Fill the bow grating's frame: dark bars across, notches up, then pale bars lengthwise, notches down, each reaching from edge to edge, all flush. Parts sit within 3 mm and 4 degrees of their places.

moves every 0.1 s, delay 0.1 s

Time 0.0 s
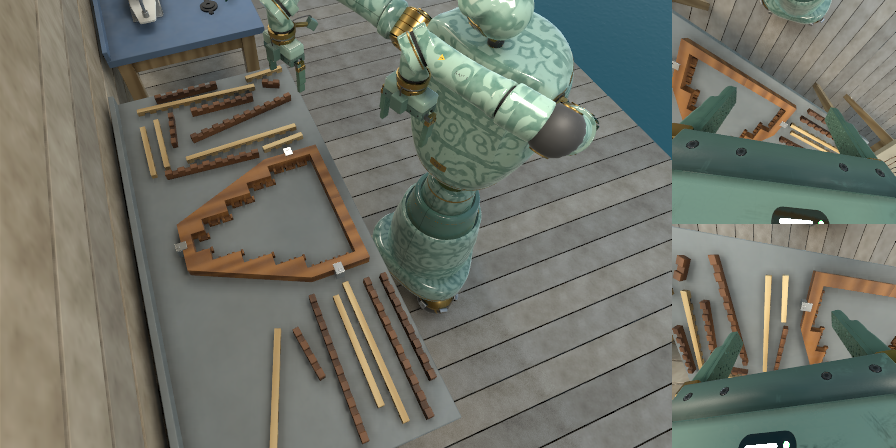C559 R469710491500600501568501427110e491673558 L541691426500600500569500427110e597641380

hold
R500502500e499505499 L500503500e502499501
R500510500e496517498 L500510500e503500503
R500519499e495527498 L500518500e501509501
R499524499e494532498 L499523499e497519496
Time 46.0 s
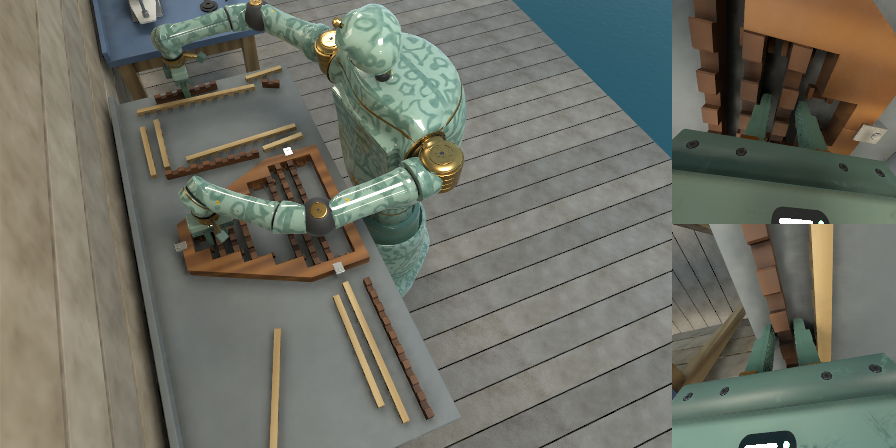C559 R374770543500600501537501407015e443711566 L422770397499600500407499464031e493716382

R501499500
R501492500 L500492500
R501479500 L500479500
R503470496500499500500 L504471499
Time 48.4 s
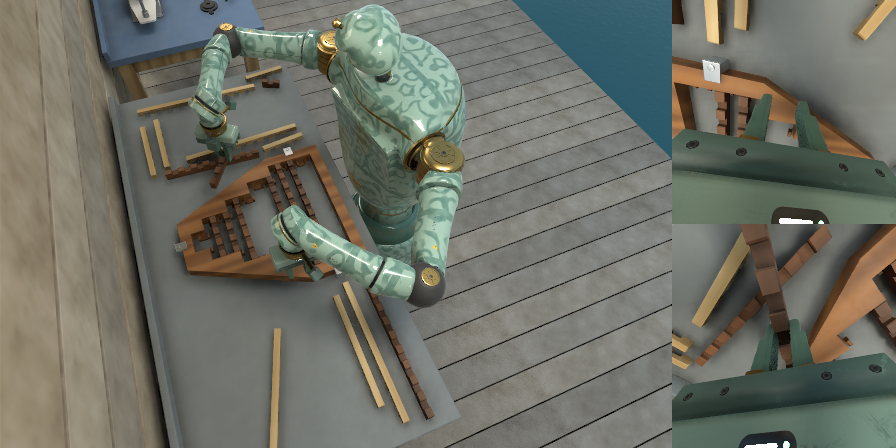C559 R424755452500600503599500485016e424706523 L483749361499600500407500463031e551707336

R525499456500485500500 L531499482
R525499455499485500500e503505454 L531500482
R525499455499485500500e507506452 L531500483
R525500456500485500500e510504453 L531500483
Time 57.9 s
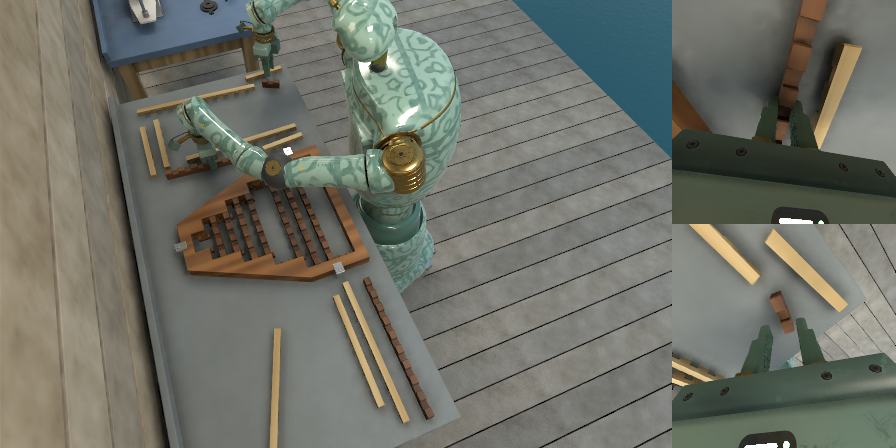C559 R446756554500600501521499598031e497707606 L408770463499600500468500595016e467722421

L501474499500499500500
R501500500500499500500 L504469496500497500500
R501500500500498500500 L508471492500493500500
L513479486500488500500
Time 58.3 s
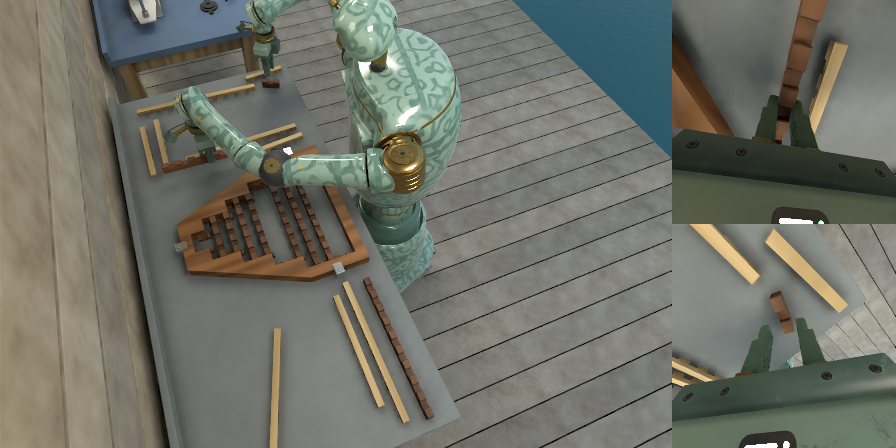C559 R447756555500600501519499598031e497707606 L410758462499600500463499593016e466717417

R500499499500499500500 L517486481499484500500
R501499499500498500500 L520493479499482500500
L521498479500481499500
R501500500500499500500 L521500478500481499500
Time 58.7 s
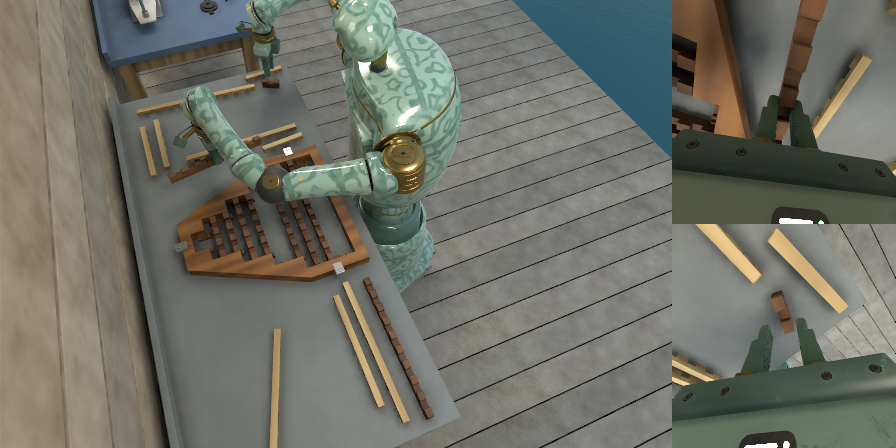C559 R447756554500600500517500598031e497707606 L418755453498600499440499580016e466716401

R500500500500498500500 L520500479500481499500
L520500479500481499500
R501500500500499500500 L521500479500481499500
R501500500500499500500 L521500479500481499500
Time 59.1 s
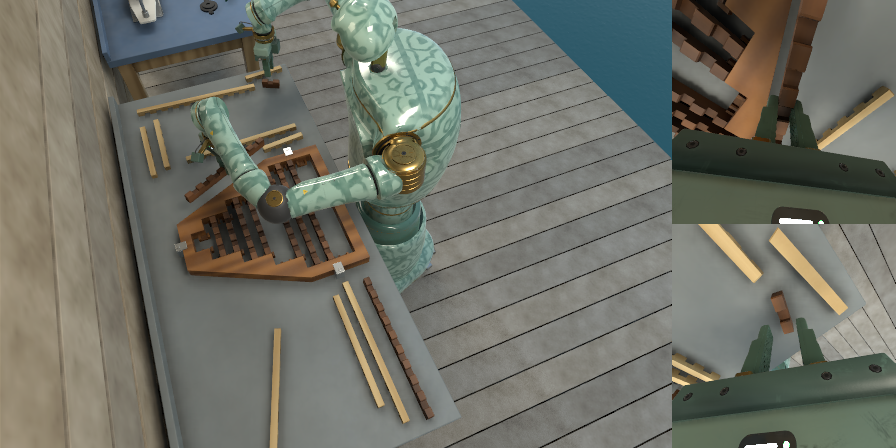C559 R447756554500600500515500599031e497707606 L427755444498600499420499560016e470714387

R501499500500498500500 L521500479500481499500
R500499500 L520499479499482500500
R500500500500499500500 L520499479499482500500
R501500500500498500500 L521500479500481499500
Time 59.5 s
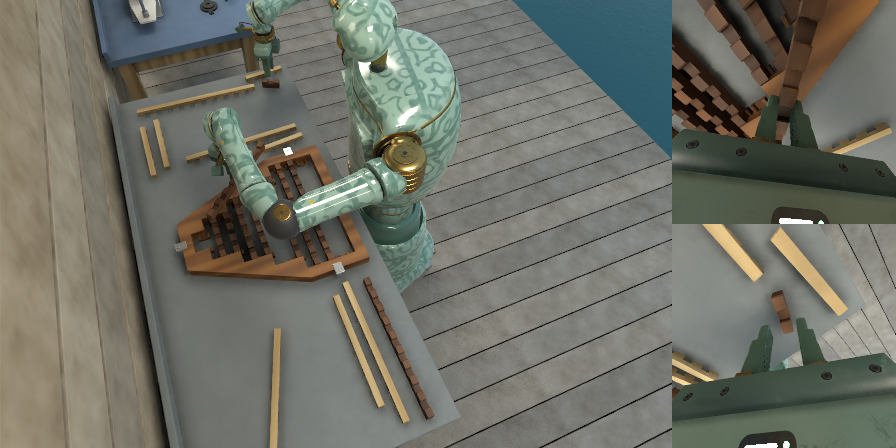C559 R446756554500600500513500599031e497707606 L435755435498600498406499535016e475711375

L521500479500481499500
R500499500501499500500 L520500479500481499500
R500500500500499500500 L520500479500481499500
R500500500500498500500 L520500479500481500500
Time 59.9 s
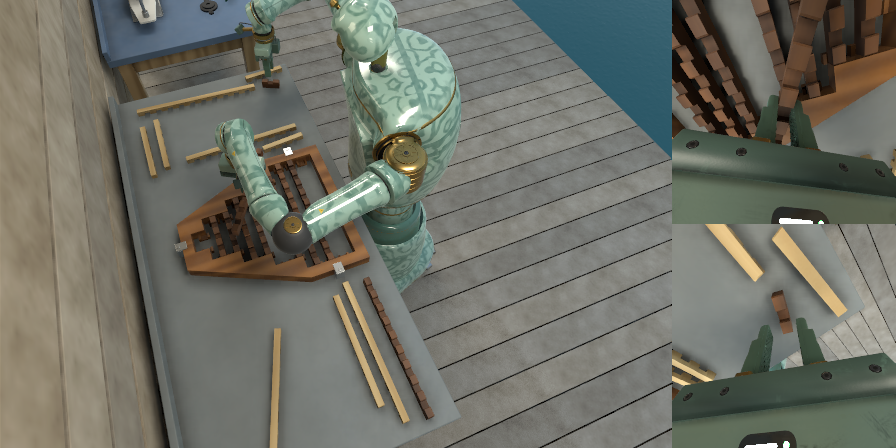C559 R446756554501600500511500599031e497707605 L444755425500600499400500507016e481707364

L520499479500482500500e518497479
R501500500500499500500 L520500479500482499500
R501501500500498500500 L520502480500482499500
R501504500 L518504482499484500500
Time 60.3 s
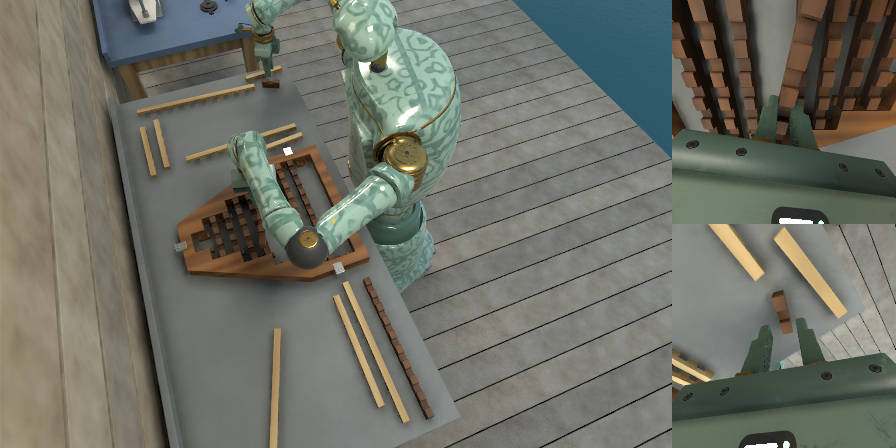C559 R447756554501600501508499600031e497707606 L453755416500600499402500479016e490706355

R501507500 L516508484499486500500
R500509500500499500500 L511511489500490500500
R500509500 L506511493500494500500
R501506500 L503507497
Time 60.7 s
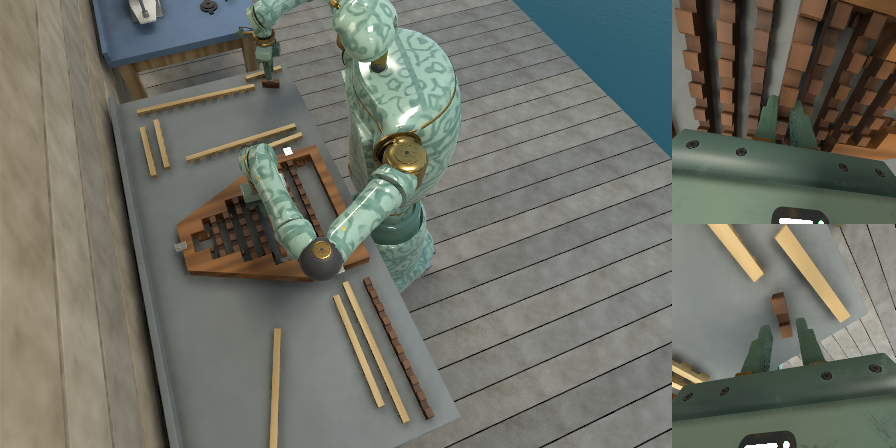C559 R447760554501600501507499600031e497707606 L458760411500600498407499463016e496707350

hold
hold
hold
R500501500 L500502500
R499504499 L500504500500501499500
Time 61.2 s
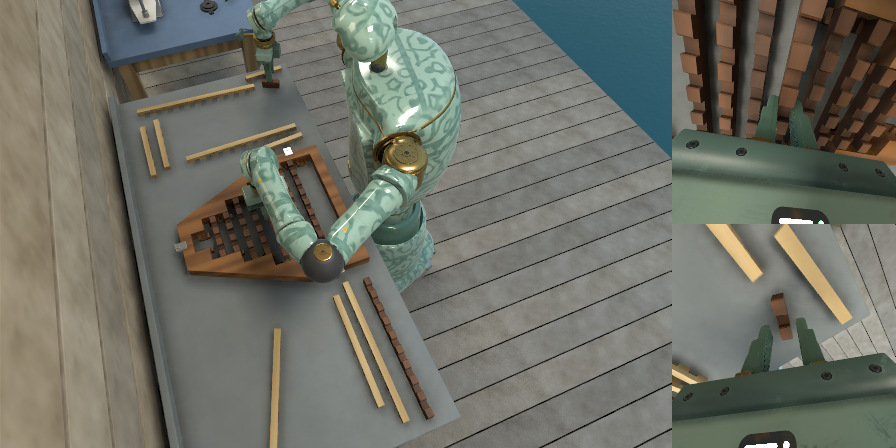C559 R447761554501600501507499600031e497707606 L458761411500600498407499463016e496708350

R499507499500500501500 L500504500
R500509500 L500504501
R501509500 L500503502
R501509500 L499501503
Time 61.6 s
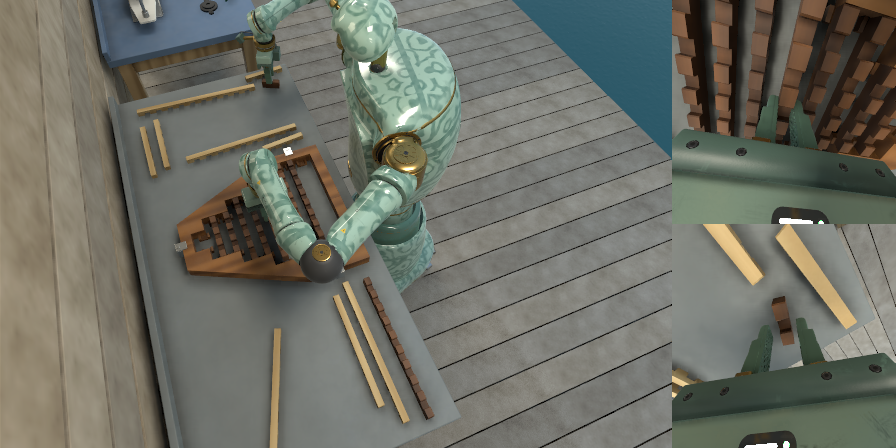C559 R446764554500600501507499600031e497708606 L458763411501600498407500464016e495709350

R500510500 L499502502501500501500
R500510500 L500503502502499501500
R500508500 L500505501
R500506501 L500507499501500501500
